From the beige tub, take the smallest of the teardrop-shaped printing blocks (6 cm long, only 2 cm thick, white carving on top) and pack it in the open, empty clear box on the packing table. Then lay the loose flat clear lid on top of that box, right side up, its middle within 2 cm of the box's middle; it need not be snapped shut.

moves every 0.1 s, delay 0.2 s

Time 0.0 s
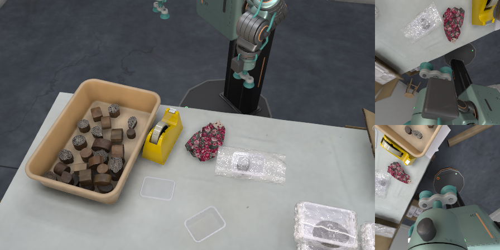C551 R478679520500600500441500581040e487623595 L544691450499600500441500581040e538618523

hold
R500503500 L500502500
R500509500e500509500 L500509500e500509500
R500518500e500518500 L500518500e500518500
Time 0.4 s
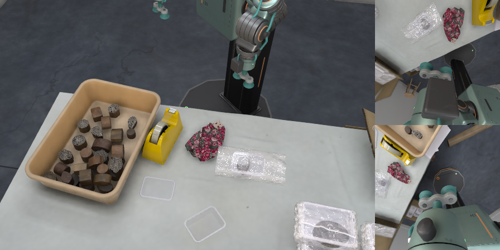C551 R478679520500600500441500581040e487623594 L544692450499600500441500581040e538618523

R500524500e499523500 L500524500e499523500
R500525500e497522500 L500525500e498523500
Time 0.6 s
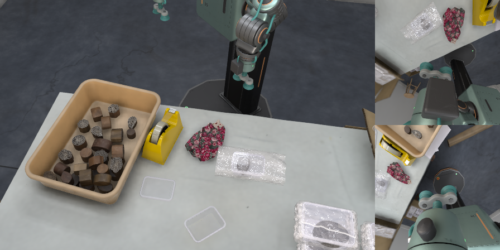C551 R478682520500600500441500581040e487624595 L544694450499600500441500581040e538619523

R500524501e498522500 L500524500e498522500
R500521501e500521500 L500521501e500521500
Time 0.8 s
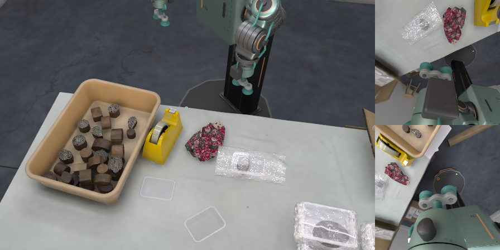C551 R478687520500600500441500581040e486629594 L544700450499600500441499581040e538624523

R500517500e502520500 L500518501e501520501
R500511500e505517500 L500511500e503516502
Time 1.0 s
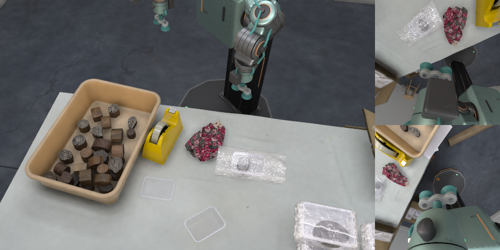C551 R478692520500600500441500581040e486634594 L544705450499600500441500581040e537629523

hold
hold
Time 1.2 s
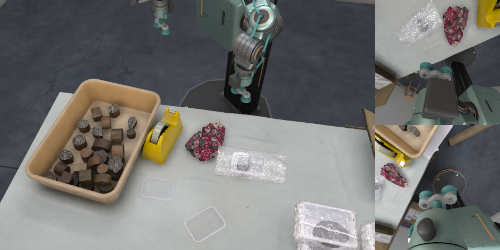C551 R478696520500600500441500581040e486638594 L544708450499600500441499581040e537633523

L500500501
hold
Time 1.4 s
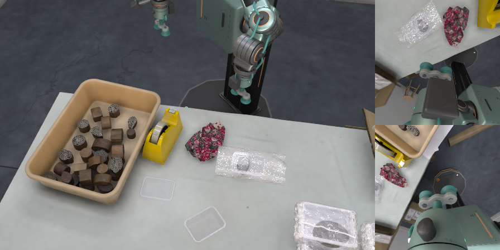C551 R478696520500600500441500581040e487640595 L544709450499600500441500581040e538635523

R500501500
L494502502
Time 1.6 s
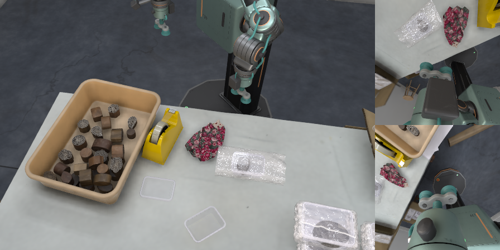C551 R478696520500600500441500581040e487640594 L544709450499600500441500581040e538635523

L481507505500499500500
L467512509500498500500
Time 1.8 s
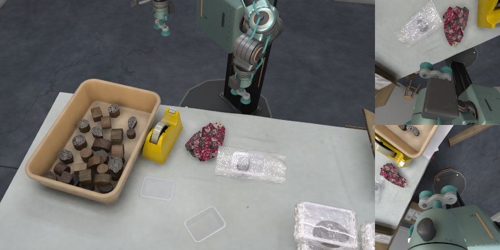C551 R478696520500600500441500581040e487640595 L543709450499600500441499581040e538635523

L456515511500497500500
L452517512500497500500
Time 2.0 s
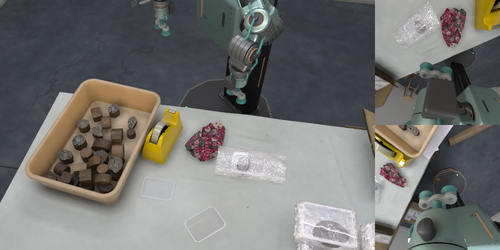C551 R479696520500600500441500581040e487640594 L538711451499600500441499580040e537635524

L451517512500497500500
L451517513500497500500
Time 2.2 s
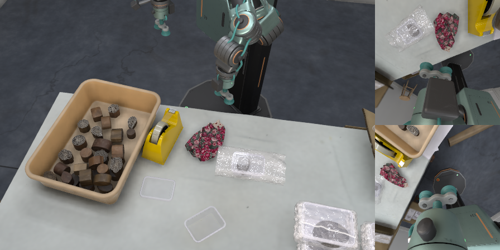C551 R478696520500600500441500581040e487640595 L526715454499600500438500579040e532638526

L450517513499497500500
L450517512499497500500
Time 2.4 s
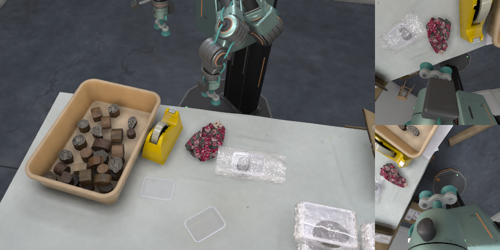C551 R478696520500600500441500581040e487640595 L518718456500600500437500578040e530639527

L451517513500497500500
L451517512500497501500
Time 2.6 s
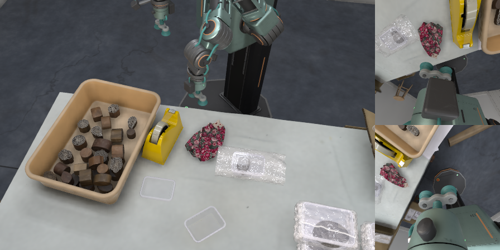C551 R478696520500600500441500581040e487640594 L504722459501600500435501576040e525642528

L451518512500497501500e491509493
L451518512500497501500e496507489
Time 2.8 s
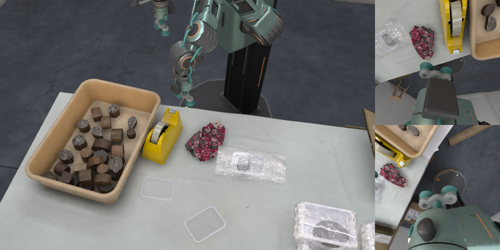C551 R478696520500600500441500581040e487640595 L496725461501600500434500575040e523643528

L452519513500496501500e497507485
L453520512500496500500e493511485
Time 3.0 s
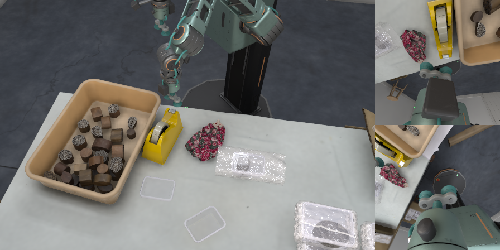C551 R478696520500600500441500581040e487640595 L486729464500600500432500573040e521646526

L453523512500497500500e490515483
L454525512e489518482
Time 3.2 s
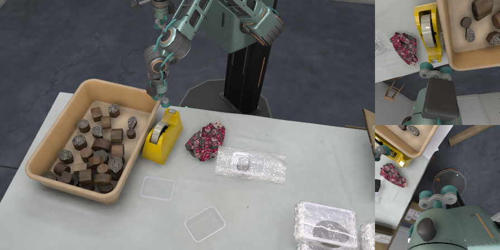C551 R478696520500600500441500581040e487640595 L475733466500600500430500571040e520647523

L459526510500499501500e488520484
L465525509499499501500e487521487
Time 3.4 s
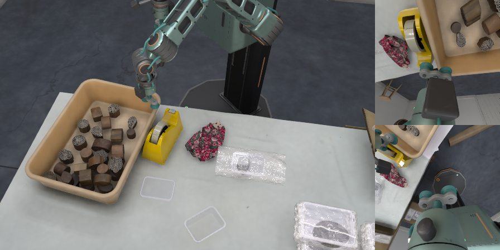C551 R478696520500600500441500581040e487640595 L463740469501600501428500570040e517653517

L473522507499499501500
L482517505500499501500
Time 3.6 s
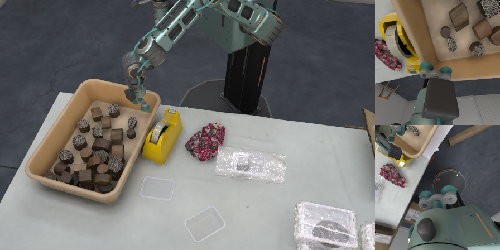C551 R478696520500600500441500581040e487640595 L457744471501600501428500569040e515655516

L492508502
hold
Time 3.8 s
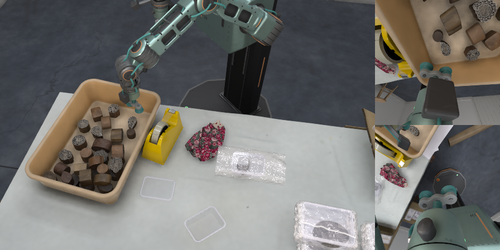C551 R478696520500600500441500581040e487640595 L451749472501600500427500568040e512660514

hold
hold
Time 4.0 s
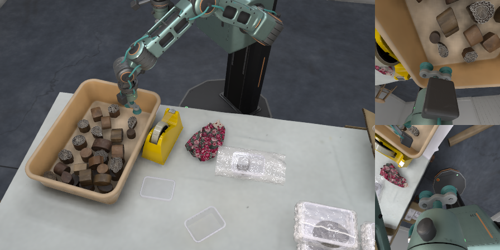C551 R478696520500600500441500581040e487640595 L450750472500600500427500568040e511662513

L500515499500500500460
L499530499
